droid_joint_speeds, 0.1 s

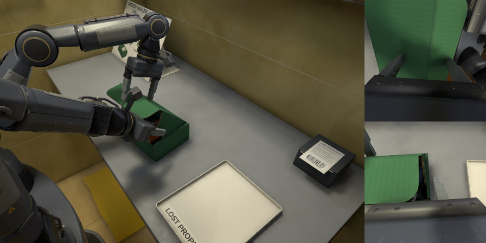R joints -76 18 -56 130 -95 19 105, 467 -122 125, 77 -1 -64, 1 -100 2, 34. L joints -31 57 -10 40 1 114 -64, 497 -2 173, -42 1 -91, -91 1 42, 96. Torso joints 413. Base. Camera 131 -570 623, 54 54 -65, 70 -71 -1

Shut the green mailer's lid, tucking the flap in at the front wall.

[-0.27, -0.68, 0.01, 0.03, 0.62, 0.50, -1.57, 0.46, 0.01, 0.01, 0.00, -0.01, 0.00, 0.00, -0.01, 0.13, 0.000, 0.000, 0.000, 0.00]
